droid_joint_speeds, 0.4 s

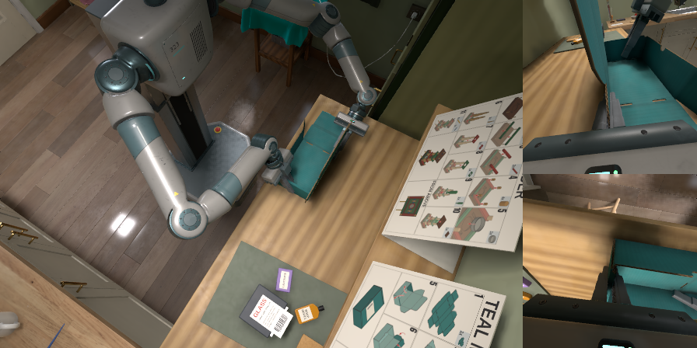R joints 70 33 -96 118 -142 84 -90, 598 -122 932, 49 -2 -87, 0 100 -2, 9. L joints 59 35 -81 67 -42 53 -92, 672 87 919, 0 -89 -47, -100 0 0, 3. Torso joints 825. Base. Camera 707 -496 2053, -20 30 -93, 85 52 -1

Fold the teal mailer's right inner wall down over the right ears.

[0.00, -0.06, -0.04, -0.05, -0.02, 0.08, 0.00, 1.00, 0.00, 0.00, 0.00, 0.00, 0.00, 0.00, 0.00, 1.00, 0.000, 0.000, 0.000, 0.000]
